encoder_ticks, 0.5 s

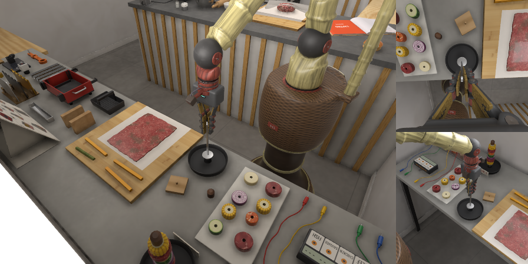R joints 0 6 43 78 0 54 167, 614 -1 182, 0 0 -100, 23 -97 0, 7. Torso joints 258. Base. Camera 1024 493 759, -43 -59 -68, -78 62 -4
2050,2111,2533,2930,2048,2659,3945,7,258,0,0,2048

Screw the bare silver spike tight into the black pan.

2050,2106,2548,2915,2049,2666,3902,17,258,0,0,2048
